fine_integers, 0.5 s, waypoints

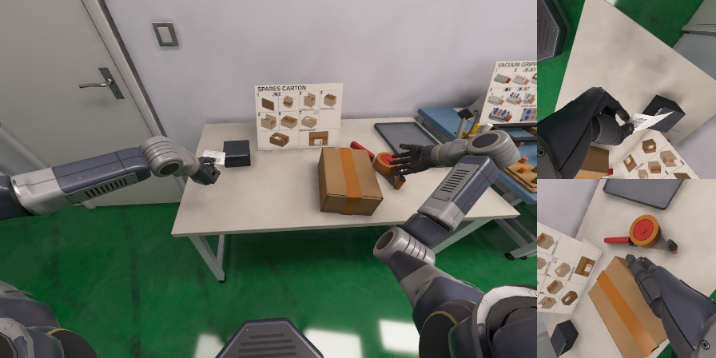R 583 -417 971, 47 81 -36, 47 -57 -67, 29, tips 56 104 74, 27 143 96, 5 154 102, -18 145 97, -40 123 85. L 605 159 946, 90 -36 -26, 24 -10 97, 0, tips 15 -43 123, 17 -54 124, 7 -45 63, -10 -43 56, -22 -42 51. Base. Head -3 47. Camera 114 -5 1379, 68 -4 -73, -5 -100 0
58264,-41691,97106,-20197,-2416,-8406,2934,5565,10413,7414,2671,14323,9646,478,15370,10171,-1776,14515,9708,-4017,12265,8500,60476,15882,94638,15852,10784,8254,0,1505,-4286,12332,1689,-5381,12386,662,-4485,6267,-997,-4289,5596,-2180,-4178,5069,0,0,0,-524,8196

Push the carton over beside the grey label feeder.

58622,-39821,87183,-20270,-2399,-8334,3017,5609,10372,7368,2666,14326,9642,483,15381,10159,-1742,14377,9867,-4027,12274,8489,60466,15946,94633,15815,10775,8278,0,1758,-4987,12103,1787,-4716,12122,659,-4482,6299,-1035,-4245,5602,-2108,-4063,5156,7,-12,-1,-531,8192
